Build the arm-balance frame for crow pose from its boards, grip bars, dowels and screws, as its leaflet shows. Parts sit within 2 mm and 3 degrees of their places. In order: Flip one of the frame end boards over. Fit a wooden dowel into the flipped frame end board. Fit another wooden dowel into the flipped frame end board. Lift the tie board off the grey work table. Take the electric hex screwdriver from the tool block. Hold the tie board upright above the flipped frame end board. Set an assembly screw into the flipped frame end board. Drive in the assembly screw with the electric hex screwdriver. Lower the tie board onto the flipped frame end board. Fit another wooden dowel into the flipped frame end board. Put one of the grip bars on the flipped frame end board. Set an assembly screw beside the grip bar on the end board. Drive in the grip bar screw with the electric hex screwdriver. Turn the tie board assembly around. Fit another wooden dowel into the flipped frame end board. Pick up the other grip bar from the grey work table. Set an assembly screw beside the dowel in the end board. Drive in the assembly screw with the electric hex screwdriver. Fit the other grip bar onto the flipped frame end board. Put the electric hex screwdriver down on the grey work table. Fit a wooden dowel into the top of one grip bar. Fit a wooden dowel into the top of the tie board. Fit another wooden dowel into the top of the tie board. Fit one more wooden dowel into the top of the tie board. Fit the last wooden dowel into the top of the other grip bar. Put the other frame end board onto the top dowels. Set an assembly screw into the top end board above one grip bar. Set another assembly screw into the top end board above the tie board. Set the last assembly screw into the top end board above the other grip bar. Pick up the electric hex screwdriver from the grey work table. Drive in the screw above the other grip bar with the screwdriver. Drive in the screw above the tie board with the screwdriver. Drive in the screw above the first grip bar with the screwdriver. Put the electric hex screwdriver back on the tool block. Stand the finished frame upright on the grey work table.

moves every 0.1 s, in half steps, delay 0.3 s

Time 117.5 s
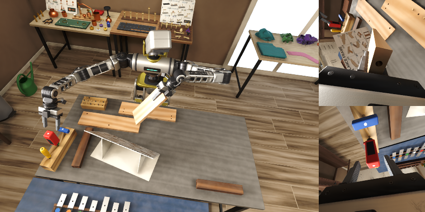C551 R360734388488587451597500477066e385712480 L507712430439577481574564523018e611679454

R494548472
R494544478
R496542480
R496542480
R496542480
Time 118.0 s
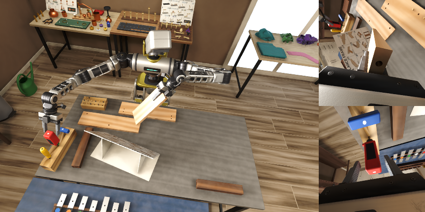C551 R359743383489587452597500478066e387714476 L507712430439577481574564523018e611679454

R494538482
R497524488
hold
hold
hold
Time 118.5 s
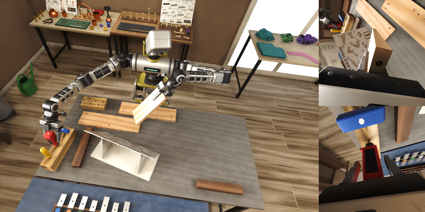C551 R357753378489587451597500478066e392716471 L507712430439577481574564523018e611679454

R500500500500500500460
R500500500500500500460
R500498500500500500460
R500498500500500500490
R500494500500500500490
R500472500500500500490
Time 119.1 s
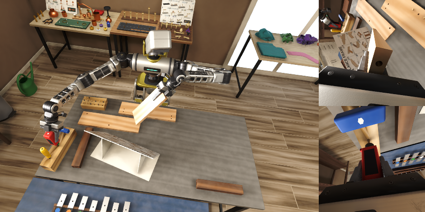C551 R357754378489587451597500478042e392717470 L507712430439577481574564523018e611679454

R500446500
R500432500
R500432502
R502434502
R500438500
R500456500
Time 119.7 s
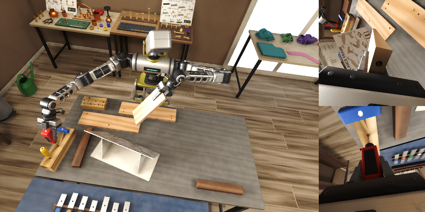C551 R357745378489587452597500478042e393712469 L507712430439577481574564523018e611679454

R508472501
R544468502493490495500e480506522
R581454509489482491500e467516539
R591452526493482493500e467514539
R584456541502488496500
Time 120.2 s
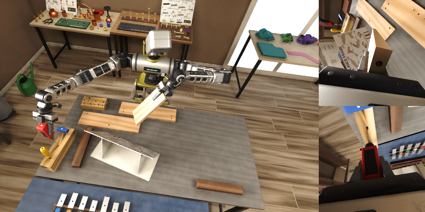C551 R358732378489587452597500478042e394705467 L507712430439577481574564523018e611679454

R566462562514498501500
R550468584523508506500
R539470597529512510500
R535476601531514511500
R528492596533512507500e486478523 Le502502502
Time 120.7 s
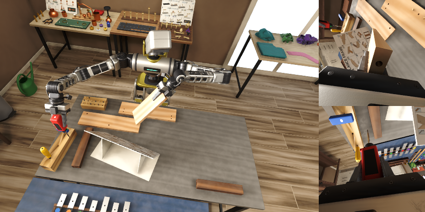C551 R379721386497587451599496488042e387708476 L507712430439577481574564523018e611679455

R522512586532508501500e485478531
R510540573532502495500e483484538
R503568560529496489500e482498542
R497588553529492483500e485512533
R494592545526490482500
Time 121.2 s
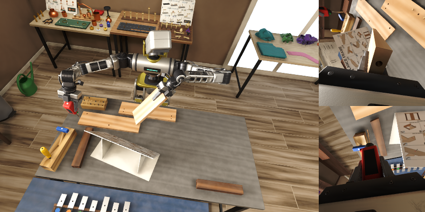C551 R387718412487596477597508479042e383704484 L507712430439577481574564523018e611680455

R494558527517494488500
R497516510506498495500
hold
R500496500
B499500500
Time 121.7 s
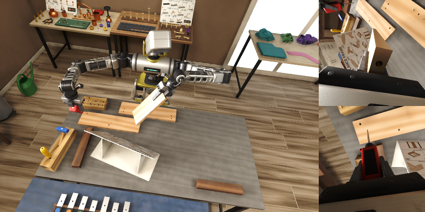C551 R387738424500600500599500486042e379706492 L507712430440577481574563523018e611679455

B493500500
B482500500
B468500500
B456500500
B447500500
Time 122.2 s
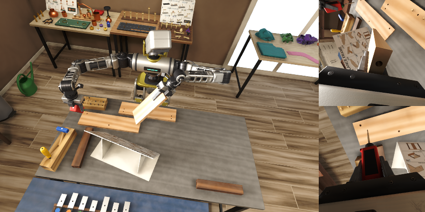C551 R387738426500600501599500486042e379706493 L507712431439577481574563523018e611679456

B442500500
B438500500
B438500500
B440500500
B446500500
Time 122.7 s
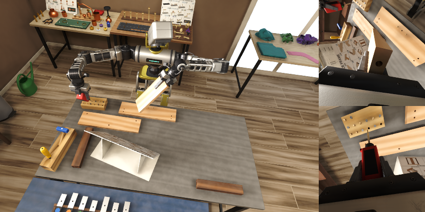C551 R391738453500600500599500486042e383706517 L511712458439577481574564523018e614679480

B454500500
B464500500
B476500500
B490500500
hold
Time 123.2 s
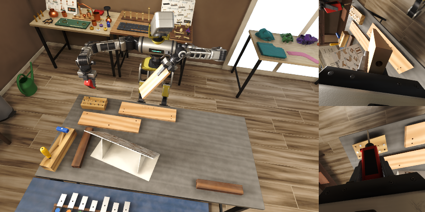C551 R395738482500600500599500486042e387706548 L515712488439577481574564523018e618679510

hold
hold
hold
hold
hold
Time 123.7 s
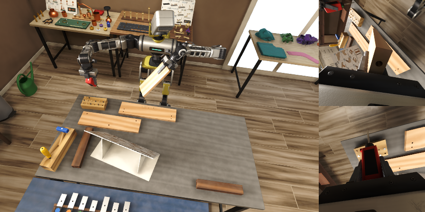C551 R395738486500600500599500486042e387706554 L515712491439577481574564523018e619679516

R521510470493506489500 L500500500500500500500
R541522438484510475500
R549528423481512472500
R550526425479514472500
R550526427479514472500
R550526429479514472500
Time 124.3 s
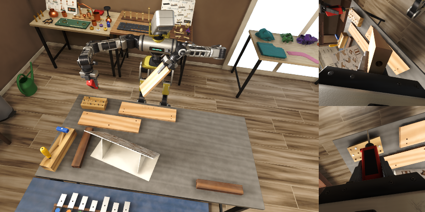C551 R400740480509599495598490483042e389708551 L515712492440578481574563523018e619679516

R555532437481512470500
R556534449485516469500
R534522471504540472500
R511506491522566474500e498500502
R502496500532576473500e496492504
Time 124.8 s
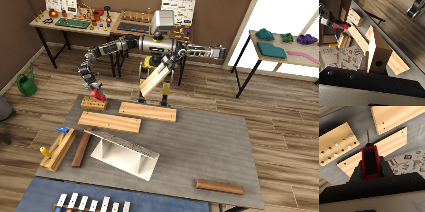C551 R413749460533591475589461475042e392715544 L515712492440578481574563523018e619679516

R500496502534578473500
R498498500536578473500
R500498500536576473500
R500496500534576473500
R500496500534578473500
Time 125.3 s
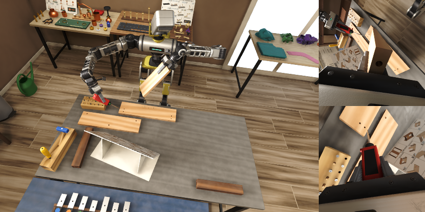C551 R418752456539587469548452426042e392717544 L515712492440578481574563523018e619679516

R500498502534578473500
R504502498532572471500e498494502
R523514482515548471500
R545528466499522470500
R557538459489510471500
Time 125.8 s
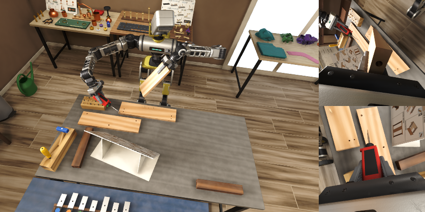C551 R418752456539587469473479406042e393717544 L515712492440578481574563523018e619679516

R554536457487508471500
R552534457487508471500
R554536457485508471500
R553536459485508471500
R549536462487508471500
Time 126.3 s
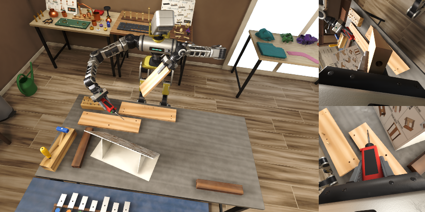C551 R429760448554574460447493416042e395723542 L515712492440578481574563523018e619679516

R539540468490506477500
R528546477493504485500
R515550489
R506550497498502498500
R500530500
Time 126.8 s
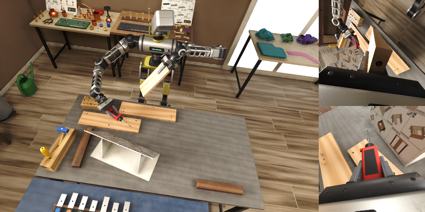C551 R442771437567553449440499420042e404736537 L515712492440578481574563523018e619679516

hold
hold
hold
hold
hold
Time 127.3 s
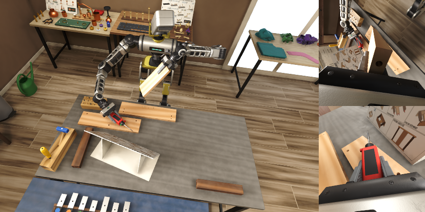C551 R444781435568550446438499421042e408741536 L515712492440578481574563523018e619679516

hold
hold
R500496500
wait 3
R500504500
R500510500
R500512500
R500510500
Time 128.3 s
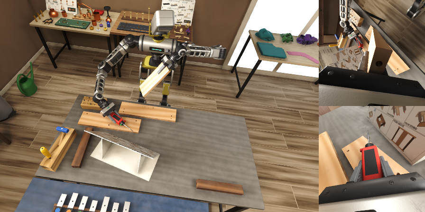C551 R444780435568550447439499421042e408741536 L515712492440578481574563523018e619679516

hold
hold
hold
R500500500500498500524
hold
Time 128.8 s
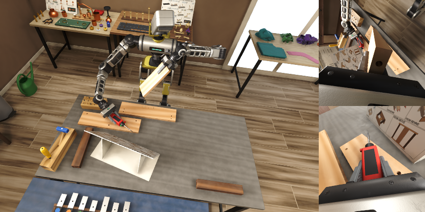C551 R444783435568550447439499421042e409742535 L515712492440578481574563523018e619679516

hold
hold
R500488502 L498500496504494500500
R500462502 L491504489511484493500
R502446502502500502500e476470504 L484508483517476490500
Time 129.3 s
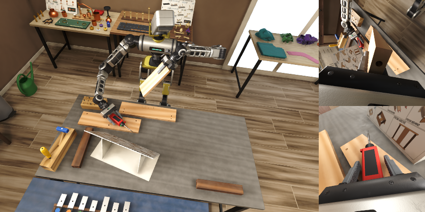C551 R444783435569550447439499420066e410742535 L515712492440578481574563523018e619679516

R504450504505498508500 L484510481519474490500
R511458507505496516500 L486510483519474490500
R517468511508494521500 L486508483519474488500
R521474512510494527500 L484508483517472488500
R521478514513492529500 L484508483517472490500
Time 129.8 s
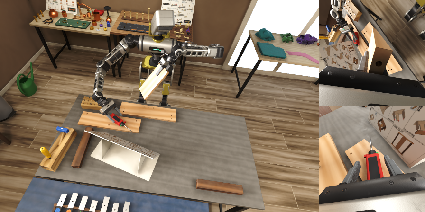C551 R445774435567553448440499420066e406737535 L513714488449584482573554541018e612675512

R522482518513492531500 L484508483517474490500
R520490522513492531500 L486508481517474488500
R516500527515490529500 L484508481515472489500
R513510533515490529500 L484508483513472489500e453480494
R508512527501474530500e503480490 L486508483511472487500
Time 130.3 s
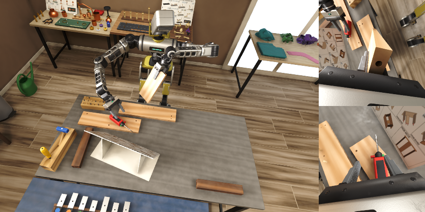C551 R450767439554573458446493416066e404727532 L509717484463592486565536568018e599669507

R503506514481444532500 L486506483509470487500
R500502504467422531500 L484506483509470487500
R500500500462416529500 L484508483511470487500
R498500500462416529500 L484508483511470485500
R500500500462414529500 L486508483509472485500
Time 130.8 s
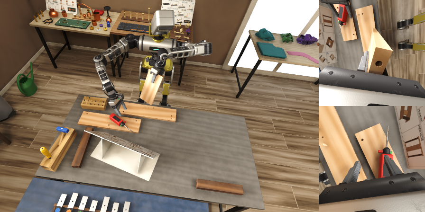C551 R453768445539587470471480406066e405721529 L505720479479597490547519586018e586665504

R500500500462414529500e500496498 L486508483509472487500
R500500500462416529500 L487512485507474489500
R500498500460416530500 L489524489505482492500
R500500500460414530500 L495542494503490494500
R500500500462414529500 L500540498
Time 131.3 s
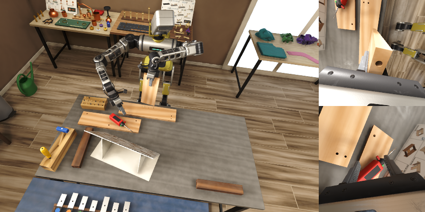C551 R453768445539587470553452430066e405722529 L501723474495600497522504597018e571664502

R502500500462416529500e498496502 L500518500
R505504510474432528500
R508510527498460528500
R511516539515480529500
R512518541519486530500
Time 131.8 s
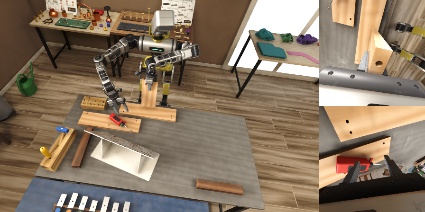C551 R453768445539587469592462509066e404722529 L499731473500600500513500599018e566668500

R510518541519488530500
R510518541519488528500
R512516541519488528500
R512516541519488528500
R509512531514490523500
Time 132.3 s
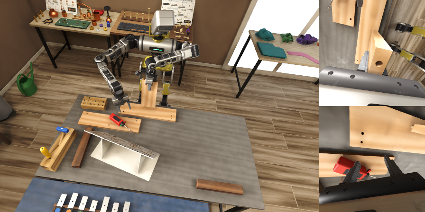C551 R456773455520597485594485530066e408719525 L499731473500600500513500599018e566668500

hold
hold
R498500500502500500500
hold
R500500500500500500500
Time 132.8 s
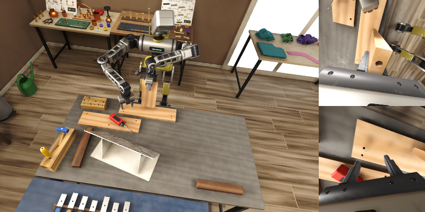C551 R458776463500600499593501538066e413717520 L499731473500600500513500599018e566668500

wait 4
L500496500
hold
hold
hold
L502504502
L506510503
L506512501
R502500502 L502510500
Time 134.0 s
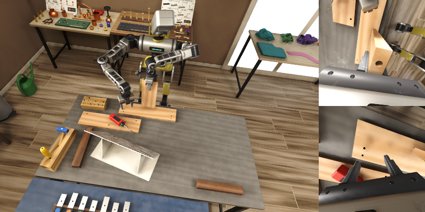C551 R458776463500600500593500538066e413717520 L499731472500600500513500599018e566668500

L500512500
R500500500 L500512500
L500510500e500496502
hold
hold
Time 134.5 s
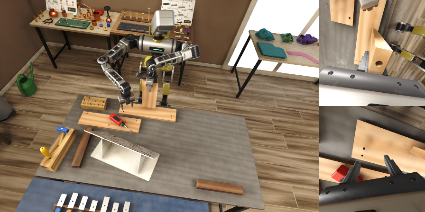C551 R458776463500600500593500538066e413718520 L500734473500600500514500599018e567669499

hold
L500518500
L498528498
L498536498500498500500
L498544498
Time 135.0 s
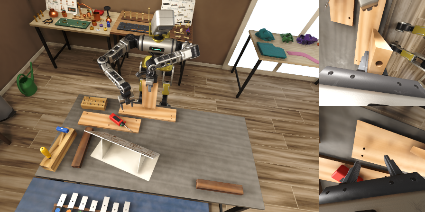C551 R458776463500600500593500538066e413717520 L500734473500600500514500599018e566668500

L500552498
L500556498500498500500
L498556498499498494500
L498552498499498488500
hold
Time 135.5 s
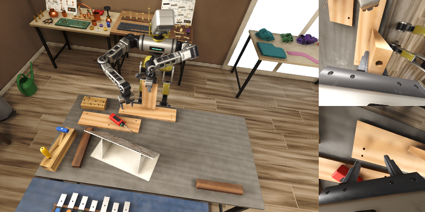C551 R458776464500600499593501538066e413717520 L499736473501600500514500599016e565670499

L504548498499498492500
L506548497500498502500
L506548497501498512500
L504548498
L500548498
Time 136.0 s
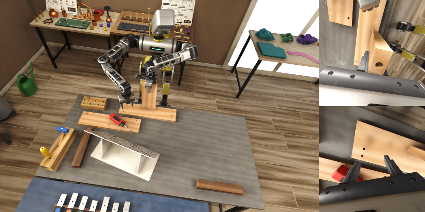C551 R458776464500600499593501538066e414718520 L499737473501600500514500599017e564670499

L498548498500498498500
L496548498499498488500
L498548498499498488500
hold
L504548498500498500500
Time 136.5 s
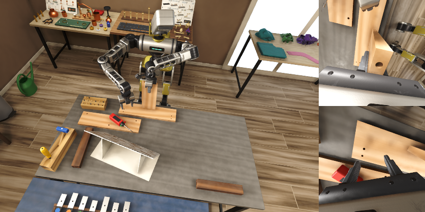C551 R458776464500600499593501538066e413717520 L499738473501600500514500599018e565671498

L508548497501498510500e526512494
L504548498501498512500
L502548498501498508500
L498548498500498498500
L496548498499498488500
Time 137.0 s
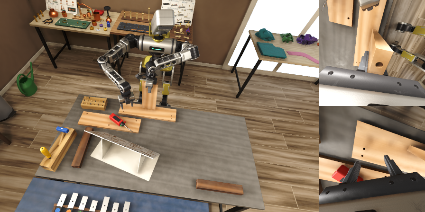C551 R458776464500600499593501538066e413718520 L500738473500600500514500599018e566671498

L498548498499498488500
hold
L504548498500498500500
L508548497501498510500
L506548497501498512500
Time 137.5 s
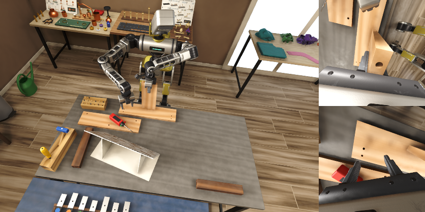C551 R458776464499600499593501538066e413718520 L499738473501600500514500599018e564671499

L502548498501498508500
L498548498500498500500
L496548498499498494500
hold
L502546498500498498500
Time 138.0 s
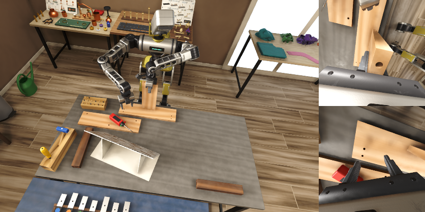C551 R458776464500600499593501538066e413718520 L500738473500600500514500599018e566671498

L502524498500498500500
L502504498
R500502498 L502500498
hold
hold
hold
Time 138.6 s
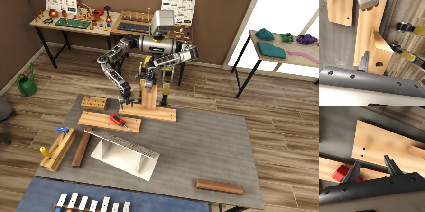C551 R458776463500600500593500538066e413718520 L499738473501600500514500599018e565671498

L502508500
L502516500
L502524498e498502498
L502532498
L504540498
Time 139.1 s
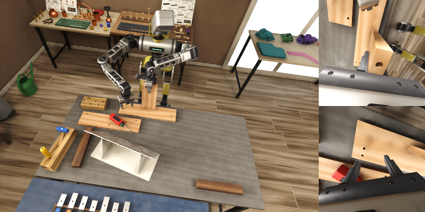C551 R458776463500600500593500538066e413717520 L499738473501600500514500599018e565671498

L504548498
L502550498499498494500
L500550498499498488500
hold
hold
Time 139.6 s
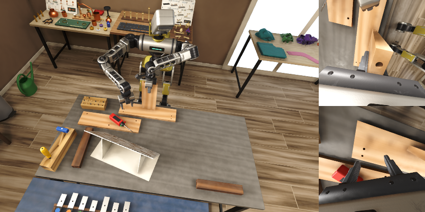C551 R458776464500600499593501538066e413717520 L499738473500600500514500599018e565670498

L506550499500498500500
L508550497501498510500
L506550497501498512500
L502550498501498508500
L500552498500500498500
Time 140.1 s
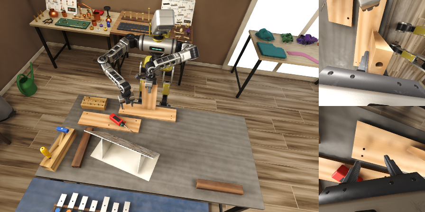C551 R458776464500600499593501538066e413717520 L499738473500600500514500599018e565671498

L498552498499498490500
L498552498499498488500
hold
L504552498500498498500
L506552497501498508500
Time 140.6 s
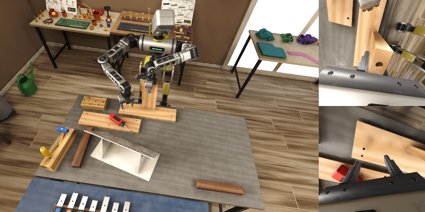C551 R458776464499600499593501538066e414717520 L499738473500600500514500599018e565671498

L506552497501498510500
L504554498
L500554498500500500500
L498554498499500490500e472510496
L498554498499498488500
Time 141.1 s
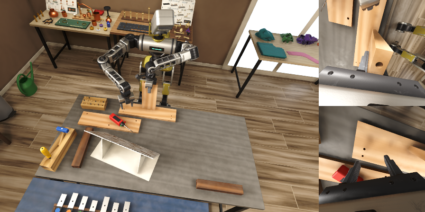C551 R458776464500600499593501538066e413717520 L499738473500600500514500599018e566671498

hold
L504554498500498498500
L506556497501498508500
L506556497501498510500
L504556498
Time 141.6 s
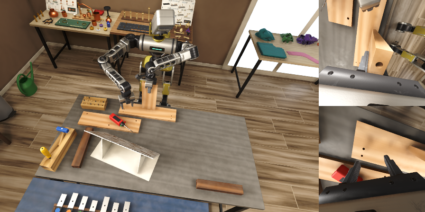C551 R458776464499600499593501538066e414717520 L499738473500600500514500599018e565671498

L502556498500500502500
L500556498500500496500
hold
L502554498500498498500
L502534498
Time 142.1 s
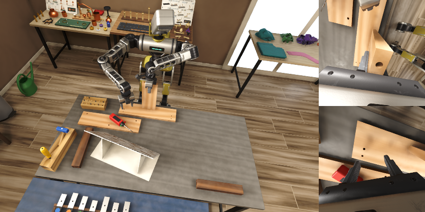C551 R458776464500600499593501538066e413717520 L499738473500600500514500599018e565671498

L502512498
L502508498
hold
hold
hold
L502516500
